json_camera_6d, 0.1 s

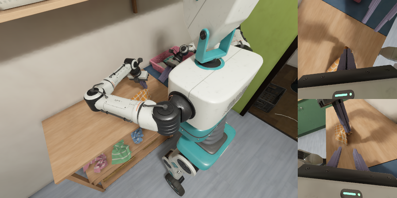R 95 -146 998, -60 77 22, -26 -44 86, 45. L -26 -91 978, 30 42 85, 92 9 -37, 2. Base. Camera 773, -9 -66 -75
{"right": {"position": [0.095, -0.146, 0.998], "rotation": [-0.760, -0.458, -0.460, -0.257, -0.439, 0.861], "gripper": 0.045}, "left": {"position": [-0.026, -0.091, 0.978], "rotation": [0.235, -0.901, 0.363, 0.924, 0.091, -0.372], "gripper": 0.002}, "base": [0.000, 0.000, 0.000]}

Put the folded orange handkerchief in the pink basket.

{"right": {"position": [0.092, -0.144, 0.999], "rotation": [-0.758, -0.464, -0.458, -0.258, -0.432, 0.864], "gripper": 0.045}, "left": {"position": [-0.027, -0.091, 0.979], "rotation": [0.238, -0.902, 0.361, 0.921, 0.091, -0.378], "gripper": 0.000}, "base": [0.000, 0.000, 0.000]}
